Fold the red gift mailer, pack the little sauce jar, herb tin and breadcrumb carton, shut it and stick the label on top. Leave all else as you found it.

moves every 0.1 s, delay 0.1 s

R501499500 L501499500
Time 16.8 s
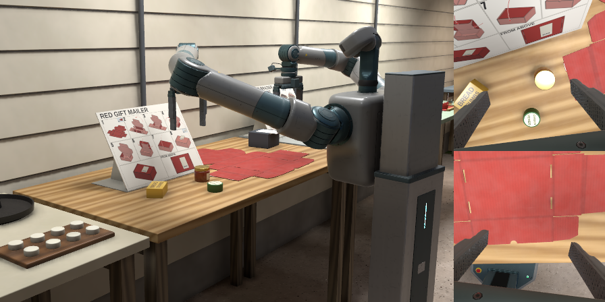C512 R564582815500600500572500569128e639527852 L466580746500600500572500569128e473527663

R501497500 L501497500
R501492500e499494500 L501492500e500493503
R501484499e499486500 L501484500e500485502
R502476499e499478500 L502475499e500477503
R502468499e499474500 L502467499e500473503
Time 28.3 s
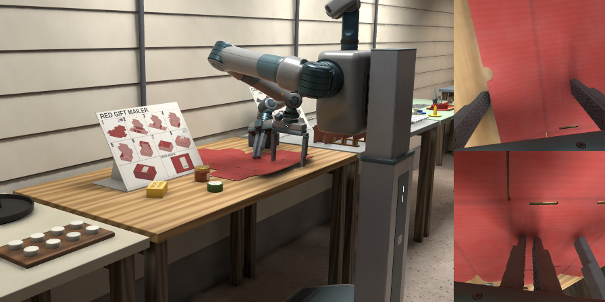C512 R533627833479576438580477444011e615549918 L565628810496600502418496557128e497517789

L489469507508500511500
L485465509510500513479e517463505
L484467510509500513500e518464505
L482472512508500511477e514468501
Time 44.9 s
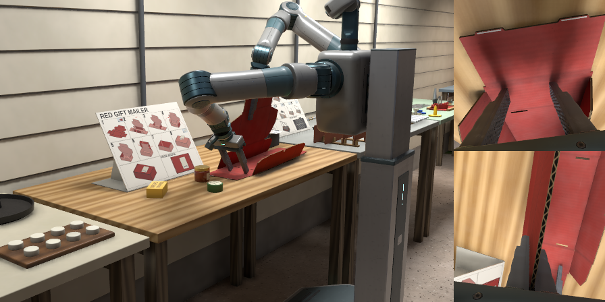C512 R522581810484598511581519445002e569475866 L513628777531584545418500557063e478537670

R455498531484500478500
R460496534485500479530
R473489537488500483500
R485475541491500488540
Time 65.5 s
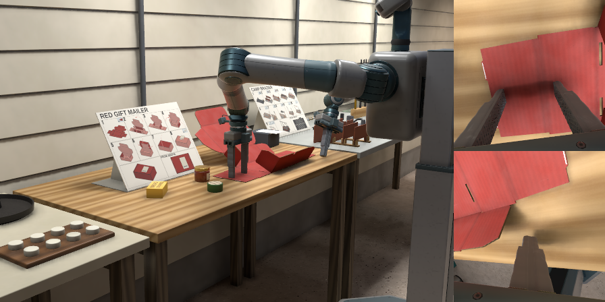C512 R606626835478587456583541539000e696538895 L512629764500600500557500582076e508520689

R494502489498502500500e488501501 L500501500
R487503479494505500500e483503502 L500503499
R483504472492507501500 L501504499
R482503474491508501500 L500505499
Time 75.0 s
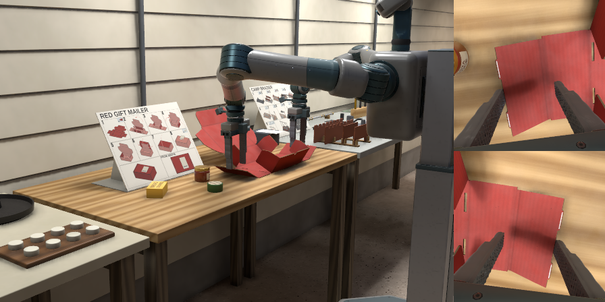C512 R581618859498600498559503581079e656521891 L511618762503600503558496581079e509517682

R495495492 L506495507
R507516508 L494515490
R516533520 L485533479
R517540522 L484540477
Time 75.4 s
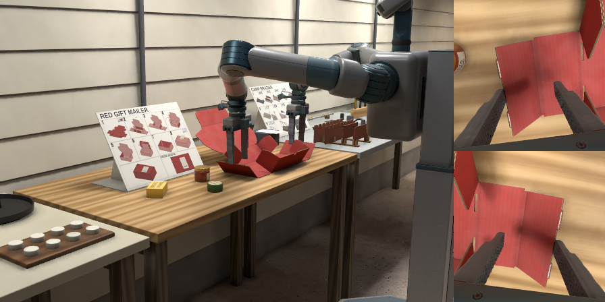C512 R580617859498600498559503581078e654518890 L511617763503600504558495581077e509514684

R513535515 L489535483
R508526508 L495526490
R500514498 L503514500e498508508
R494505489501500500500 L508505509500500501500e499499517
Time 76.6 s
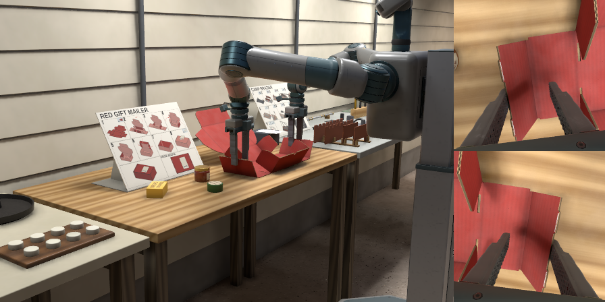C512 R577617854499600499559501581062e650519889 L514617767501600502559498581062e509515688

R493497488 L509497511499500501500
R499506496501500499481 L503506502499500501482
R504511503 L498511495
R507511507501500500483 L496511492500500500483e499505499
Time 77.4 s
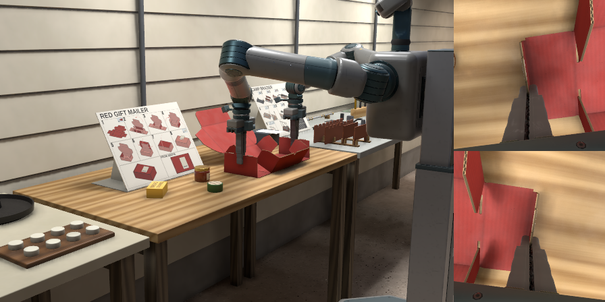C512 R577619854501600502559498581002e647519888 L515619768500600500559500581002e509514691

hold
R500500499
hold
hold
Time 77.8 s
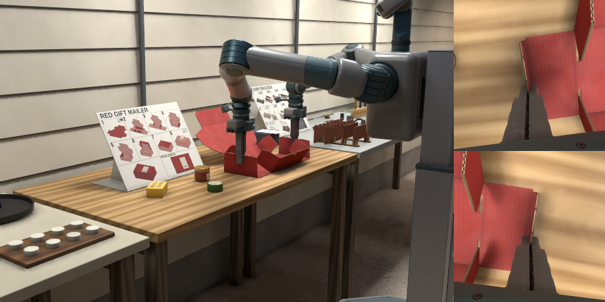C512 R577619854500600501559499581002e648520889 L514619768500600500559500581002e509514691

R499490498e497493498 L501490501
R496478496500499500500 L503478503
R491463489 L507463509
R487454481 L514454517
R480452470 L522452528
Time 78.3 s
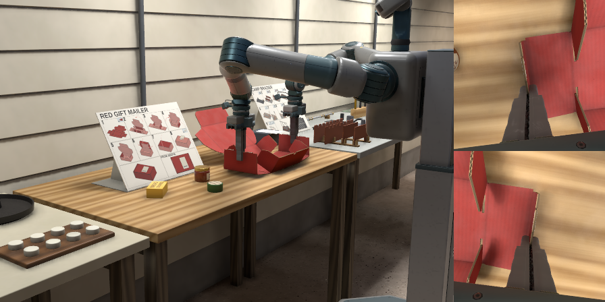C512 R576614854501600502559498581002e647516888 L515614768500600499559501581002e510511691

R473457461e470477482 L529457538
R466468453499500501500e458481476 L535468546501500500500
R464481450500500500500e450486471 L537481549500500500500
R472492460 L529492539
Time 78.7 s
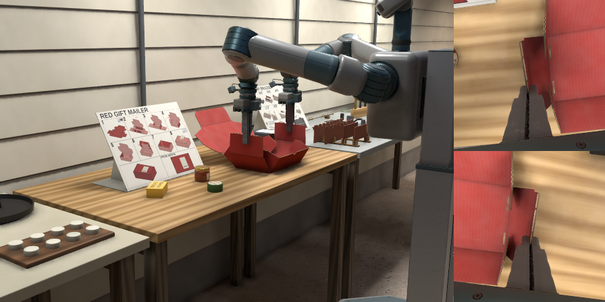C512 R569599844502600503559496581002e638507882 L522599778499600498559503581002e512503700

R484499478500500500500 L517499522500500500500
R503504503503500498500 L498504496498500502500
R518507523506500496500 L484507476495500504500e499499494
R526516535509500493500 L475516465491500507500
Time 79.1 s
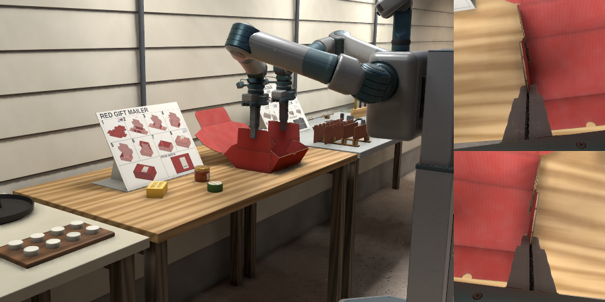C512 R563597835503600505559494581002e629505876 L528597787497600496559504581002e515500710

R527524536510500492500 L474524463489500508500
R520523526508500494500 L482524473
R511517514503500498500 L490517485
R506506507495500503500 L496506492505500497500
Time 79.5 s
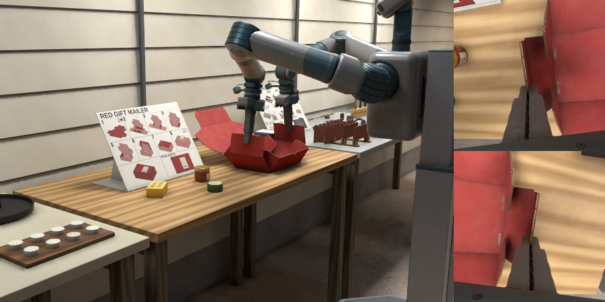C512 R570602846511598516558481580002e630505877 L520602776489598486558518580002e514500709

R505497505488500508524 L497498494512500492524
R506485507483500512500 L496485492517500488500
R507473508482502513536e559505526 L494473489519500486516
R502466504487512510500e542495515 L492465483518500487500
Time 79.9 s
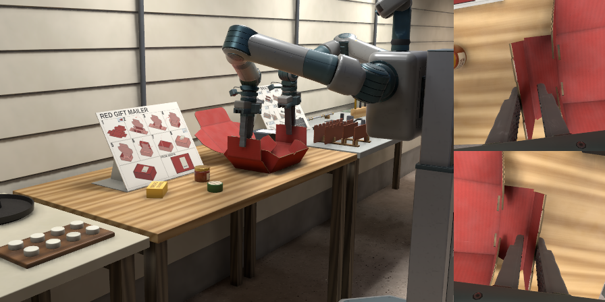C512 R572602848506600507558491581026e639508883 L519602774495600494558508581026e512503699

R495468499493523505518 L491467475517500488517
R488480494498535499500 L488481466517500487500e503520423
R483494492500543496517 L484498458519500485516e506534418
R481503492501547494500 L483514456521500484500e510544417
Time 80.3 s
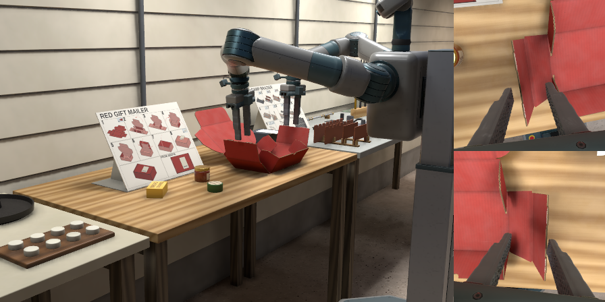C512 R571593849497600496573505568057e648505886 L516592767509599513558484580052e512506675

R482508492501548494518 L484525457522500484516
R482509492501548495500 L487532460522500484500
R484510493501548495518e470498485 L488536464521499485516
R485509494501543496500 L490534469519499486500
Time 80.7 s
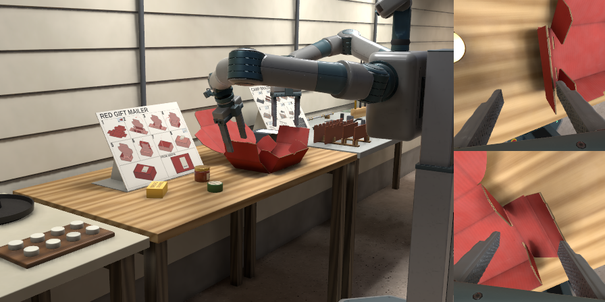C512 R566594847502600497596499529092e639503881 L511597755524591533554459574084e516521649

R487507495501537496500 L491530474516499489500
R489506495501533497517 L493526478514500490500
R488506495501535497500 L496519484510500493500e507525488
R487508494501539496500 L498511491506500496500e504519494
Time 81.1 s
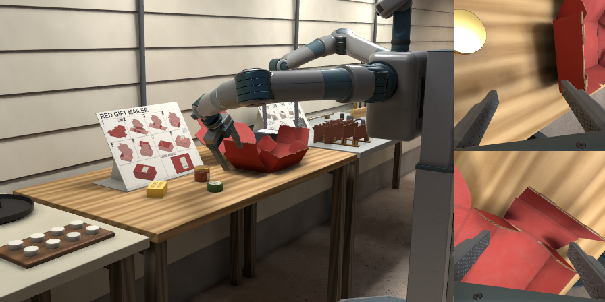C512 R561597844506600497598494482123e632503877 L507608745537578551545437563100e521533637

R488507495500534497500 Le501511499
R493504497500522498500 L501500499501500500500
hold
L502499500
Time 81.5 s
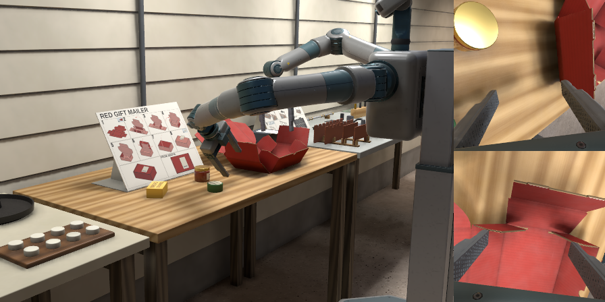C512 R556599843508600495583490446127e626503874 L506612742541572557542430558100e522538635

hold
hold
R501500500
hold
R502500501
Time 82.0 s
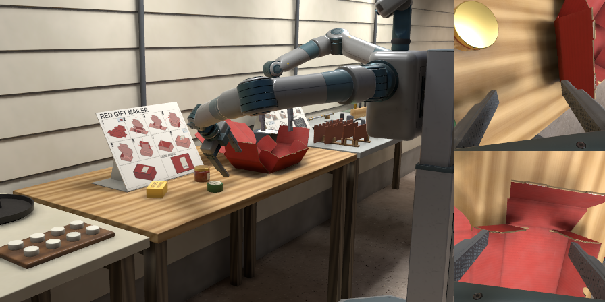C512 R556600842508600494581490442127e626503874 L506612742541572557542430558100e522538635

hold
hold
hold
hold
R501509501 L514498518
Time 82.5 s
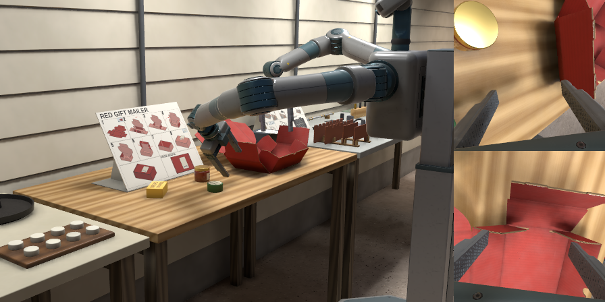C512 R556600843508600494581490442127e626503874 L506612742541572557542430558100e522538635

R499518502 L524497533e489499520
R499523502501499501500 L525497533e489498520
R501521502 L516497521
R508513496501500502500
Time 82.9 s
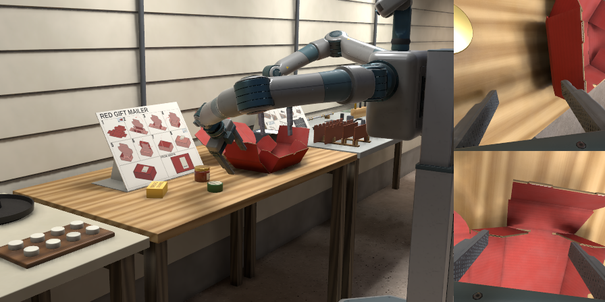C512 R555605843508600495581491442127e625505874 L512612750541572556542430558100e520538638

R515505490501500502500
R521503485501500501500 L502498500500500500500
R524504484 L501499501
R524505484499500498500e504498501
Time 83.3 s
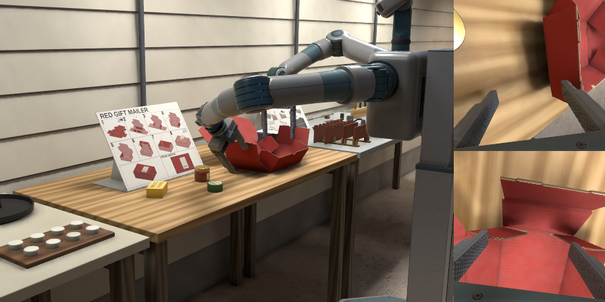C512 R558606841504600497581495442127e627505875 L513611751541572557542430558100e520537639

R523507485e503499501
R518509489499500499500
R512512493501500501500
R504512496
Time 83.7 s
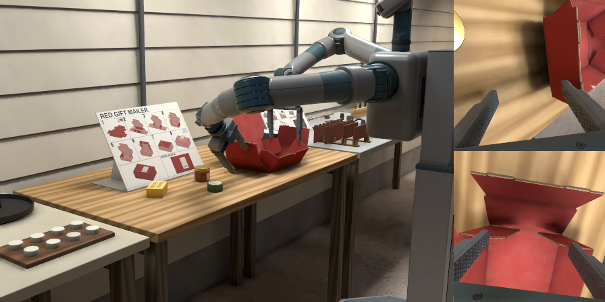C512 R565607836503600498581497442126e629502876 L513612751541572556542430558100e520538639

R500513497499500499468
R497516497
R496519498500500500460
R496519500504500506470
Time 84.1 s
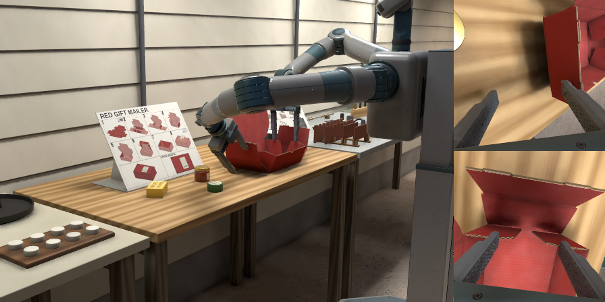C512 R564608836504600498581496442094e628503875 L513612751541572556542430558100e520538639

R497518501508500511460e499505501
R500514500507500510476
R501509499504500507500
R501508500
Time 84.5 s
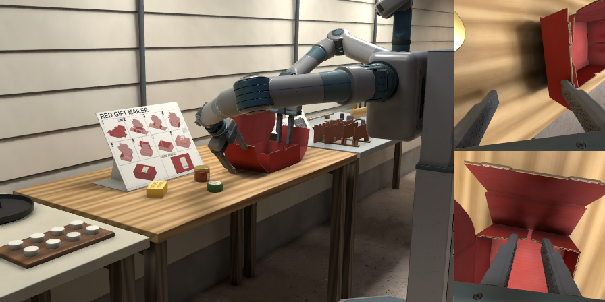C512 R563611835496600504581506442037e627503875 L513612751541572556542430558100e520538639

hold
hold
hold
hold
R501508500500500500500 L514496518
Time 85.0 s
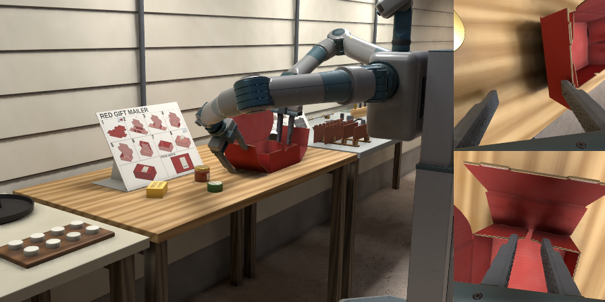C512 R563611835494600505581507442037e628503875 L513612751541572556542430558100e520538639

R501508500499500500500 L527494537500500500492
L538494553e483495537
L542497557500500500481e482493542
L542501556
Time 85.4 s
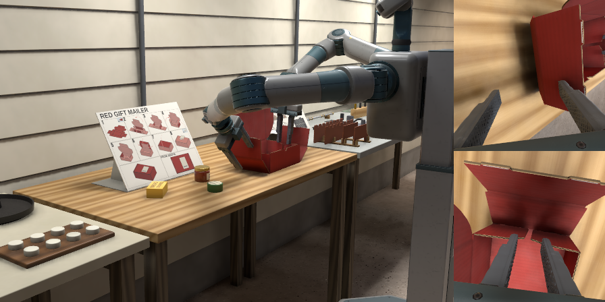C512 R563611835496600504582506442037e628504875 L520610762541572556542430558078e517537645

R501508500500501501500 L540503553500500501496
L538504548498500505500
L534503542496500510500
L526504530491500517500e489458555
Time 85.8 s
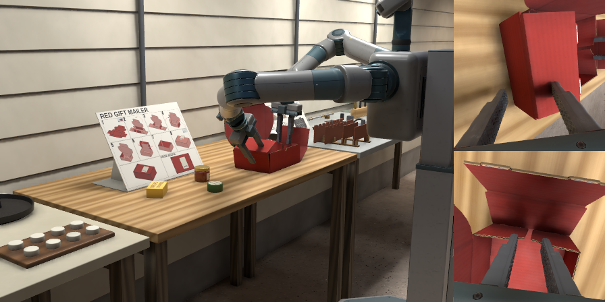C512 R563611835496600504581506442037e628504875 L532611779539573556543432559070e512535659

L517504517487499522495e494444561
L509506507484498526500
L504508502483496528493
L500510499484495530500
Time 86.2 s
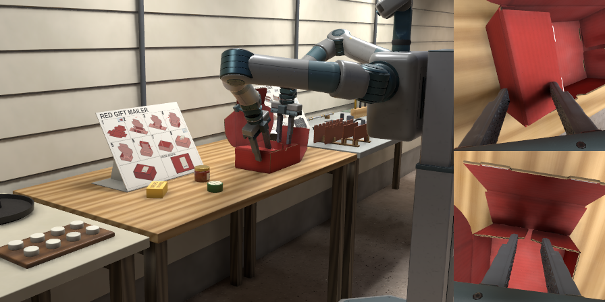C512 R563611835496600504581506442037e628504875 L538613784523585547555448566065e509520677

L497512498486494530492
L495514496489493529500
L494515495492493526490
L494514493496494523488
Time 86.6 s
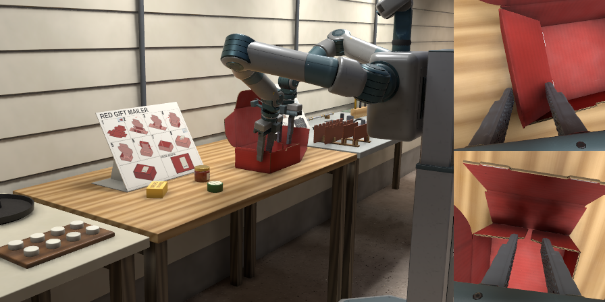C512 R563611835496600504581506442037e628504875 L538616784492594533562479576050e510510696

L494512493499495519484
L493509492499496514500
L494508493498496509490e499515513
L494508493497497504490e499512506
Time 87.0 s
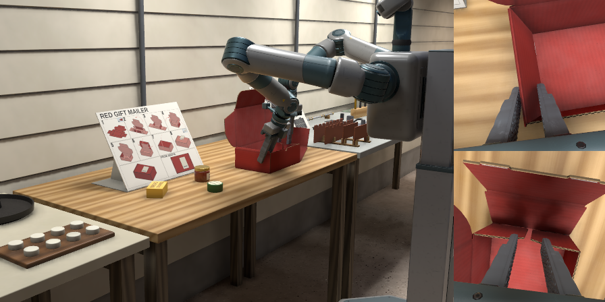C512 R563611835495600503581506442037e628504875 L536619782467590529560496580023e511513708

L495507494497498502490e497510500
L496506495498499500490e499507499
L497504497499500500492
L497503497499500500493
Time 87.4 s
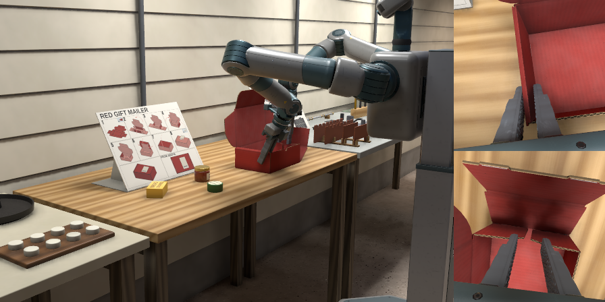C512 R563611835495600503581506442037e628504875 L535620781465590527559499581014e511515710

L497501498499500500493
L498501498499500500494
L498501498499500500494
hold
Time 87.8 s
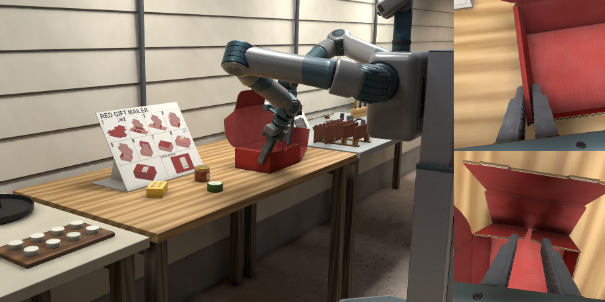C512 R563611835496600503581505442037e628504875 L535620781465590527559499581011e511515709

hold
hold
hold
L499500499
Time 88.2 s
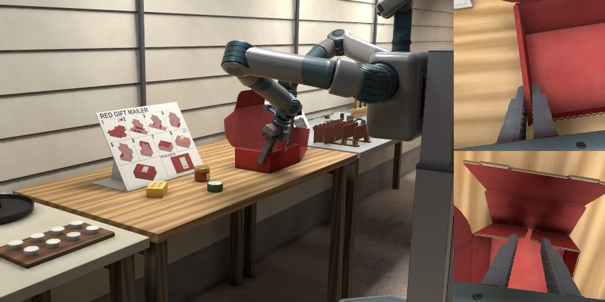C512 R563611835496600503581505442037e628504875 L535620780465590526559499581009e511515709

R500496500501499501500
R499474499501498501500
R490461490501489502500
R477460475500475503500
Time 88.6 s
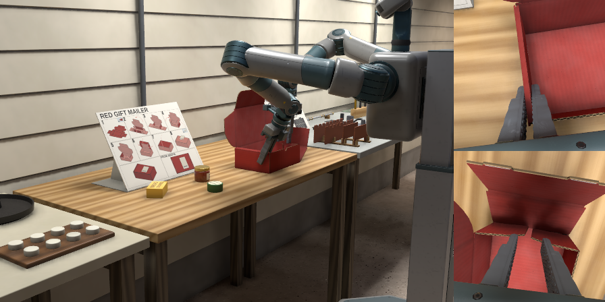C512 R562608835496600503582506443037e628503875 L535621781465590526559500581009e511515709

R465473461500461504496e474496482
R457487453499453504500e464507478
R453495450499450504490
R454498449499449504500
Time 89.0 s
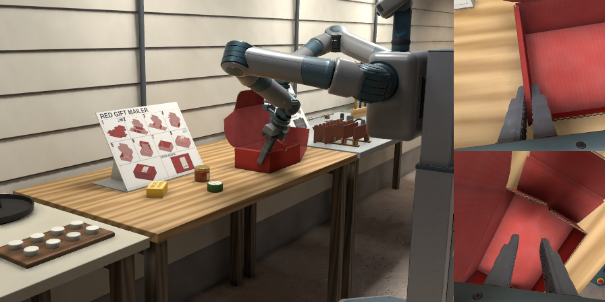C512 R552600824491600500598509480023e623500871 L535620780465590526559500581008e511515709

R454499448499448505491
R454499448499448505500
R454499448499448505493e460524469
R454499448499449505500
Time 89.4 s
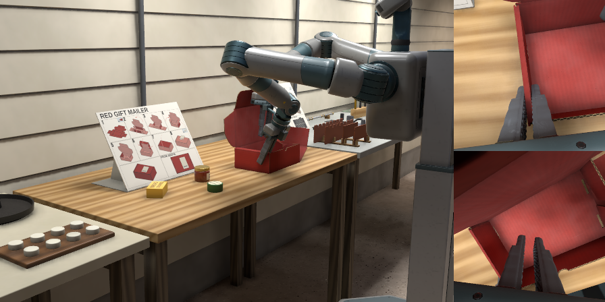C512 R537599807489599493592513536004e611506863 L534621780464590526559500581008e511515709

R459506453499454505495
R468518463500463504500
R479528475500475503500
R489530487500486502500
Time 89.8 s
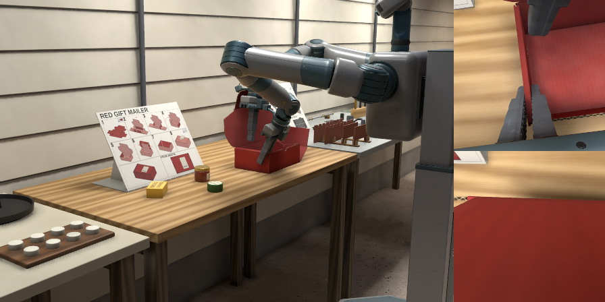C512 R524602793490599487564516575000e599514852 L534621780464590526559500581008e511515709

R496527495
R500522499
R502516500
hold
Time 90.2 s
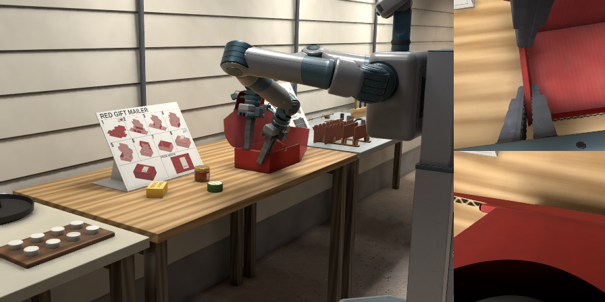C512 R522609791490598486558517580000e595521849 L534621780464590526559500581008e511515709

hold
hold
hold
hold
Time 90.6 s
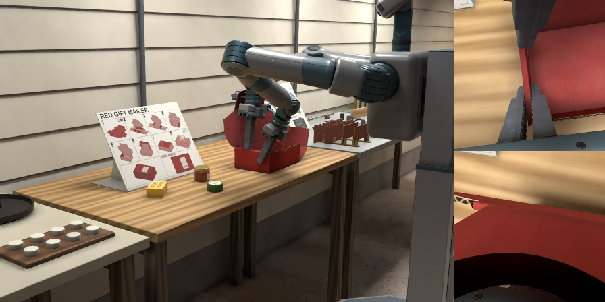C512 R522609791489598485557518580000e595521850 L534621780464590526559500581008e511515709

hold
hold
hold
L501500500500500500513
hold
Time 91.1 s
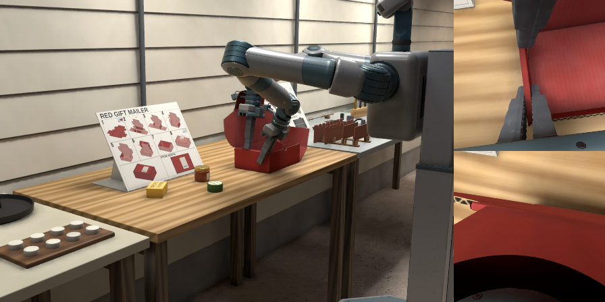C512 R522609791489598485557518580000e595521850 L534621780464590526559500581008e511515709

hold
R502513500 L501499500
hold
hold
hold
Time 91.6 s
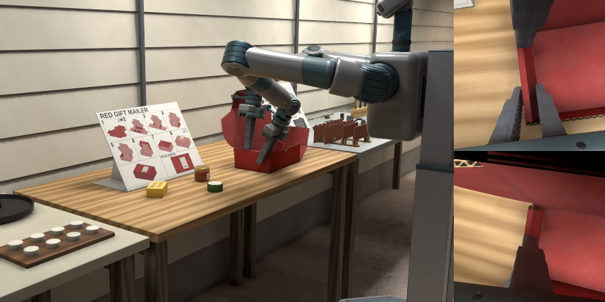C512 R522609791489598485557519580000e595522849 L535621780464590526559500581021e511515709

R509490506 L500500500500500500479
R518470513e516476515
R535461527 L499500500
R550460539
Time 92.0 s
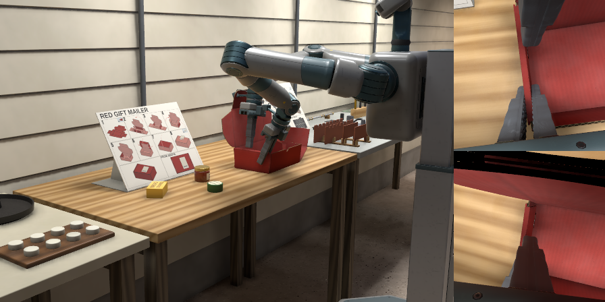C512 R524606793490598486557518580000e597520851 L534620780465590526559500581009e511515709

R561470549499500501500
R563479553497500502500e567487558
R562484556494500504500e577497560
R561487557491500505510e587506560
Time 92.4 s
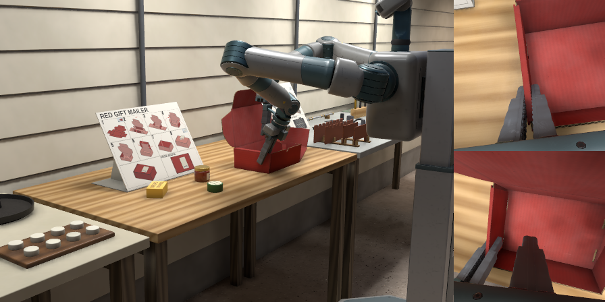C512 R539597806488598485557519580000e613511867 L534620780465590526559500581009e511515709

R561490557489500507507e595516557
R560491557488500508500e600522550
R559492557487500509500e603526541
R558491557487500509508
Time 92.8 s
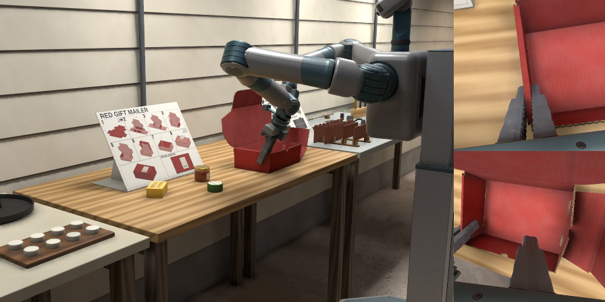C512 R560593827480594473555534576000e642514886 L534620780465590526559500581009e511515709

R557491557487500509500
R557492557487500509536
R556494558488500509500e591526504
R554500557488500509540
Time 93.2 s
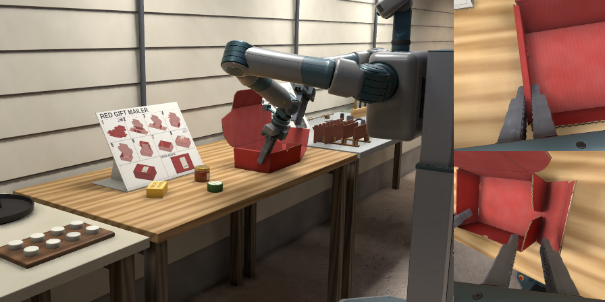C512 R578590845470586460551550570041e676523895 L535620780465590526559500581009e511515709

R545517550488500509540
R535538538487500509530
R518558519489500507500
R502565500492500506500e498527500
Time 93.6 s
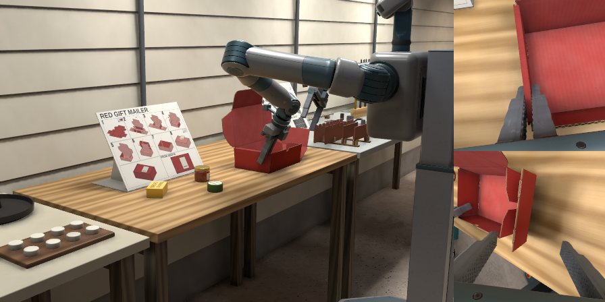C512 R592596861462576448545565562100e701532894 L535620781465590526559500581009e511515709

R484547476e479519503
R470523458499500502493e467509505
R462505446e457504505
R459500442500500500487e451501505
